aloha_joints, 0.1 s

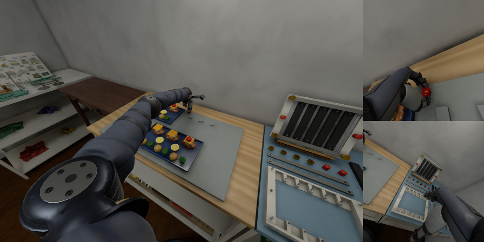R joints 130 51 -73 135 105 -102 86, 334 -153 369, 0 0 -100, 100 0 0, 96, tips 15 -12 123, 21 106 124, 4 106 125, -13 107 122, -28 104 102. L joints 82 38 -103 32 81 -43 35, 732 512 27, 0 0 -100, -86 -51 0, 22, tips 14 -26 124, 24 -62 126, 6 -64 125, -10 -40 64, -21 -39 58. Torso joints 657. Base. Camera 115 56 559, 59 50 -63, 65 -76 0
[1.433, 0.670, -1.790, 0.558, 1.415, -0.745, 0.609, 0.23, 0.014, -0.026, 0.124, 0.024, -0.062, 0.126, 0.006, -0.064, 0.125, -0.010, -0.040, 0.064, -0.021, -0.039, 0.058, 2.265, 0.883, -1.281, 2.351, 1.827, -1.779, 1.500, 1.00, 0.015, -0.012, 0.123, 0.021, 0.106, 0.124, 0.004, 0.106, 0.125, -0.013, 0.107, 0.122, -0.028, 0.104, 0.102, 0.657, 0.000, 0.000, 0.000]

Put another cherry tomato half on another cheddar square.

[1.449, 0.686, -1.794, 0.591, 1.402, -0.758, 0.627, 0.08, 0.015, -0.031, 0.124, 0.024, -0.060, 0.125, 0.006, -0.061, 0.125, -0.010, -0.041, 0.062, -0.021, -0.040, 0.056, 2.265, 0.883, -1.281, 2.352, 1.828, -1.779, 1.501, 1.00, 0.015, -0.012, 0.123, 0.021, 0.106, 0.124, 0.004, 0.106, 0.125, -0.013, 0.107, 0.122, -0.028, 0.104, 0.102, 0.657, 0.000, 0.000, 0.000]
